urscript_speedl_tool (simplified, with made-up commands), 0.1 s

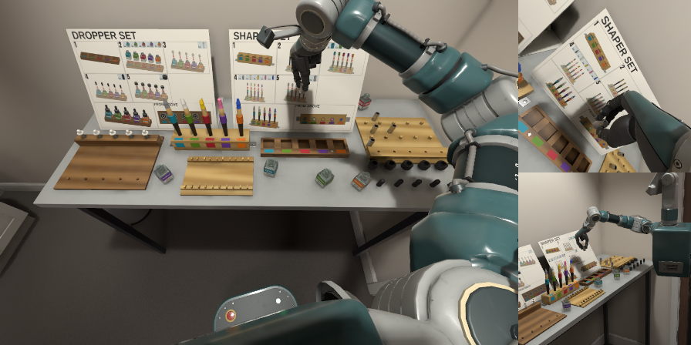R 118 327 500, 23 97 -5, -17 9 98, 8, tips 15 35 124, 24 59 126, 6 58 125, -10 43 56, -22 42 51. Base. Camera 533, 0 83 55, 100 0 0

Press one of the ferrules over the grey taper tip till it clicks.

speedl(in_tool([0.219, 0.037, -0.095, -0.06, -0.05, 0.07]), a=5)
rq_move(255)
set_thumb([0.000, 0.000, 0.000])
set_index([0.000, 0.000, 0.000])
set_middle([0.000, 0.000, 0.000])
set_ring([0.000, 0.000, 0.000])
set_little([0.000, 0.000, 0.000])
set_base([0.000, 0.000, 0.00])
